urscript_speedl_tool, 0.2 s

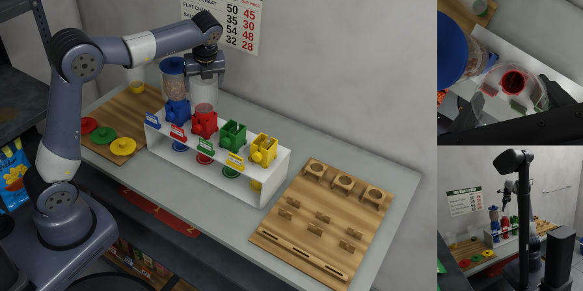R -40 733 1031, -5 97 25, 98 0 22, 87. Base. Camera 1053, 0 69 72, 100 -1 0

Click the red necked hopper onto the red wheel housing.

speedl(in_tool([-0.008, -0.003, 0.021, 0.00, 0.00, 0.00]), a=5)
rq_move(78)
set_base([0.000, 0.000, 0.00])
